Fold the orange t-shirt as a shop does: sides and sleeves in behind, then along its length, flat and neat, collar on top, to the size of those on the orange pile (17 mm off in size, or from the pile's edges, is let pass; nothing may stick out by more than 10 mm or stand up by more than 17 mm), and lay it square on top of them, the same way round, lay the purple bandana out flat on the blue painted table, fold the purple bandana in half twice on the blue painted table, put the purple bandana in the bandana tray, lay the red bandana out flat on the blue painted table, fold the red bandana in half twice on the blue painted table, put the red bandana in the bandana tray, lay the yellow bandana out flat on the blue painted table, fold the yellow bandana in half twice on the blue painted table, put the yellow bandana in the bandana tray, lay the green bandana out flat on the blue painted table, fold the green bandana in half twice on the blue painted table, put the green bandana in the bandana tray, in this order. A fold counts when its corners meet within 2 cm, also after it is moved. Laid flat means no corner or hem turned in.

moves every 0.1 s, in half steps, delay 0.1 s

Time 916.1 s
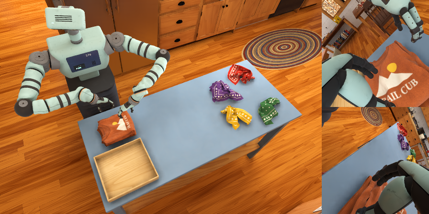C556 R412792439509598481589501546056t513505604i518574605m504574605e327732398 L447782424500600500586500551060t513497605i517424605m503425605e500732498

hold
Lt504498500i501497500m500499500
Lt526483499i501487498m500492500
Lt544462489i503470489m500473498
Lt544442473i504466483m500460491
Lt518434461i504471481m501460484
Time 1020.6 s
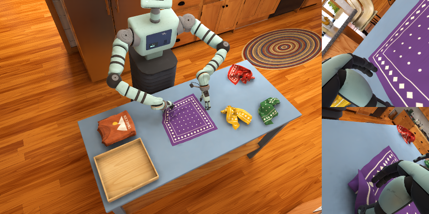C556 R511815454503600502580497560047t513509605i518569606m504569605e429745459 L574804459501600497462503592069t512502605i518420606m503420605e606749544

R500504502
R498502502
R498500502
hold
hold
hold
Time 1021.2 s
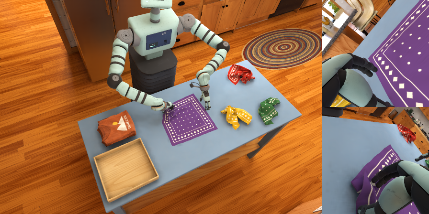C556 R511816454502600502580497560047t512509605i518569606m504569605e429746459 L574804459501600497462503592069t512502605i518420606m503420605e606749544

hold
R498502502
hold
hold
R498502502500498500500t501499500
hold
hold
R498504500
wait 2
Rt501497500i500503500m500503500
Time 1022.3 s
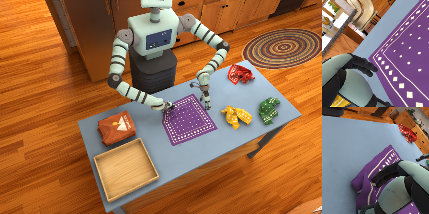C556 R511816454502600501579498561047t513509604i518569606m504569605e430746459 L574804459501600497462503592069t512502605i518420606m503420605e606749544

R494502501502504500500t501490500i500508500m500509500
R490502501502508500500t501483499i500513500m500514500
R490502499500510498500t501477497i500513500m500517500
R490502499500508498500t501478495i500509500
R490502499502508500500t501484494i500507498m500508499
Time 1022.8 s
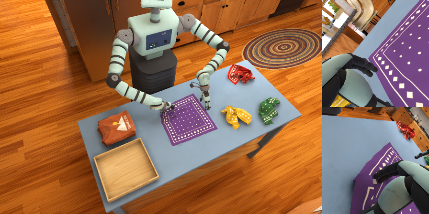C556 R510816454502600501582498557073t513496604i518582606m504582606e428746459 L574804459501600497462503592069t512502605i518420606m503420605e606749544

R490502501502508500500t501494497m500504499
R492500501500508500500t499504502m500503500
R494500501500506500500t500509504
R494500501500506500500i500503499
R492500501500506500500t500505502m500499500
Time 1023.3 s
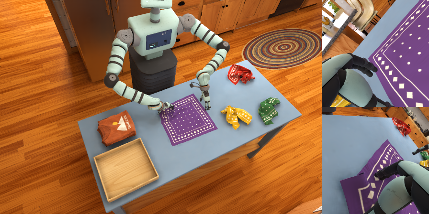C556 R508817454503600502586496551081t513486602i517586605m504591605e425746459 L574804459501600497462503592069t512502605i518420606m503420605e606749544

R492500501500506500500
R494502501t500503501m500497500
R494502501500504500500i500501500
R494502501500504500500
R494504501500504500500m499498501
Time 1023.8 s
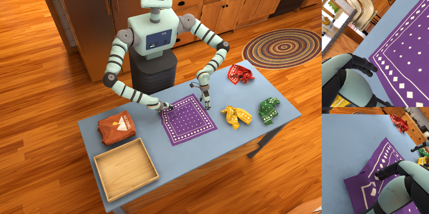C556 R507817453503600502588497547081t511491603i518588605m504590605e423745459 L574804459501600497462503592069t512502605i518420606m503420605e606749544

R494504501500504500500t503501500
Rm499497501
R494504503502502500500t504500500
Rt504499500
Rt505499500m500496501
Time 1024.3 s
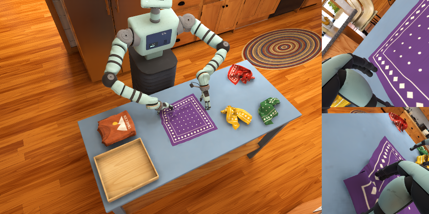C556 R507817453503600502589497545081t511491603i518589604m503590605e422745459 L574804459501600497462503592069t512502605i518420606m503420605e606749544

R496502502
hold
R496504502t503501500m500496501
hold
Rt502502500m501495501
Rt503503500
Rt504503500
Rt504505501
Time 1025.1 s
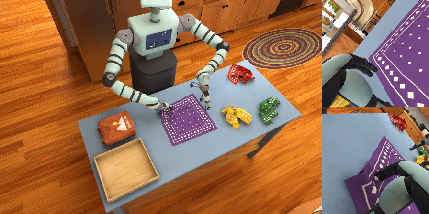C556 R506817453503600502589496545081t514491603i518589604m504589605e422745460 L574804459501600497462503592069t512502605i518420606m503420605e606749544

Rt503504501
Rt501504501
hold
Rt500504501
hold
Rt500504501
hold
R498504502500500500500t499504501
Rm500497501
hold
Rt498504501
hold
hold
hold
Rt498504501
Rt497504500
hold
hold
hold
Rm500497500
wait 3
Rm500499501
hold
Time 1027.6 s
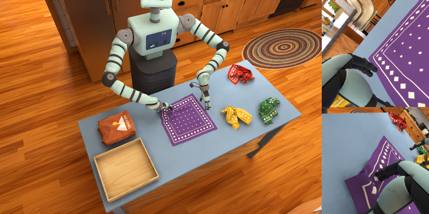C556 R506817453503600502590497544081t513493603i518589604m504588605e422745459 L573804459501600497462503592069t512502605i518420606m503420605e606749544

hold
hold
hold
hold
hold
Rm499500500
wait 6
Rt498503501m501500500
hold
hold
hold
hold
R498498502t498505501i500498501m500498501 L500498500500498500500
R498490502m500498500 L500500498
R500480502 L500502496
R500470502500502500500t501498501 L498502496498498500500
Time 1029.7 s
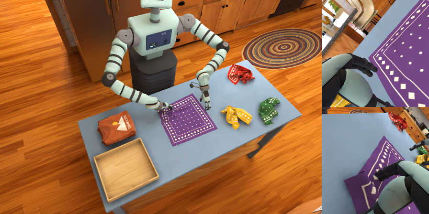C556 R506816453503600502590497544079t511496604i518587605m504587606e421744459 L574805459501600497461503592069t512502605i518420606m503420605e605750544

R499468504t501496500 L498504496
R499474504t501503500i500499500m500497500 L500506496500498500500
R499480504500502500500t501512500i500493500m500492500 L499508494500496500500
R496482502500506500500i500490500m500488500 L499510494
R492484503500510500500t500511500m500488500 L499510494500498500500
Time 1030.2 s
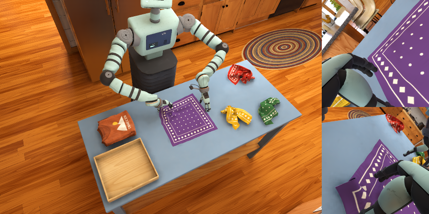C556 R506810453502600502590497543072t512499605i517583606m504584605e420740459 L573807457501600496459504591069t512502605i518420606m503420605e604751542

R489486507500514500500t500511500i500492499m500488500 L500508496
R485486508500518500500t500506500i500490500m500488500 L500508498500498500500
R485486510500520502500t500506500i500489500m500495500 L498508500
R483486510500522502500t500504500i500495500m500495500 L498508502
R481488510498524502500t500503500i500495500m500497500e482468504 L500508502
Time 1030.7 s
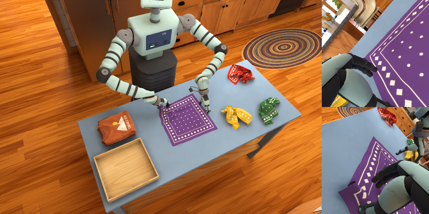C556 R503806455502600501596498529042t513512605i517568606m504566605e415735460 L573810455501600497457503590069t512502605i518420606m503420605e602753541

R481488510498526502500e486464504 L500508502
R479488511500526502500e488466503 L500508502
R479490511500524502500t500505499i500497499m500498499e483478506 L500510502
R481490510500524500500t500501500i501500500m499500500e487484506 L500510502
R483490510500524500500e485488506 L498508502e496500497
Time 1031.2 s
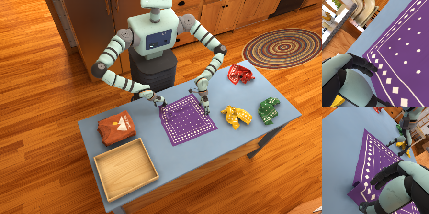C556 R497804457501600500600499506034t513516605i517563605m504563605e410726461 L573813455501600497457503590069t512502605i518420606m503420605e601755541

R485492510500522502500t500498500i500501500 L498508502
R487492510500518502500 L500504500
R487496510500514500500 L500506502
R491496505500510500500 L500502502
R497496504500506500500 L500502502
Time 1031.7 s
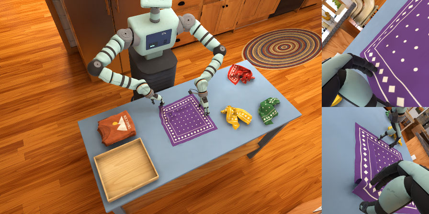C556 R493802459500600500599500487034t513516604i517563605m503563605e405725464 L573816455501600497457503590069t512502605i518420606m503420605e601755541

R498496502
hold
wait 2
Lt501500500
hold
R502498504
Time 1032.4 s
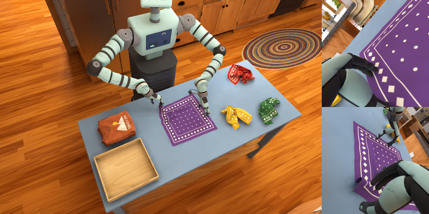C556 R492802459500600500599500484035t513516604i517563605m503563605e404725464 L573816455501600497457503590070t512502605i518420606m503420605e601756540

hold
hold
hold
R500498504500500502500t500502500m501499500
R502500504500500504500t501507499i500496499m501498499
R506504503501500506500t500502500i500499500m500499500 L500500504
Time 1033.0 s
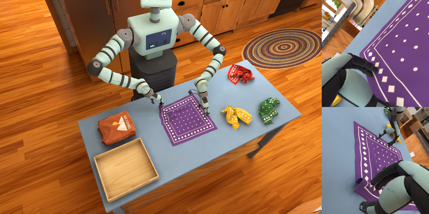C556 R493802459499600500599501484034t513516604i517563605m503563605e404725464 L573816455501600497457503590070t513502605i518420606m503420605e601756540

R509506505501500506500t500507499i500496500m500497500 L500502504500502500500
R509506507501500506500t500498501i500500501m500499501
R509508507501500508500t500503500i500498500m500499500
R509510507501500508500t500497501i500501500
R507512505501500508500
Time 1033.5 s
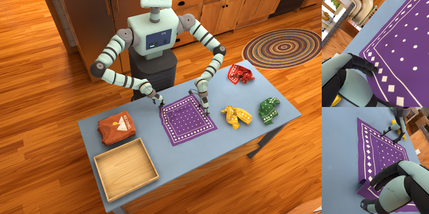C556 R495805460493600501599507484027t513520604i517560605m504561605e409726462 L573816455501600497458503591069t513502605i518420606m503420605e601755541

R506512503
R504510503500500504500
R500512504 Lt500500499
R500512502
R500514502
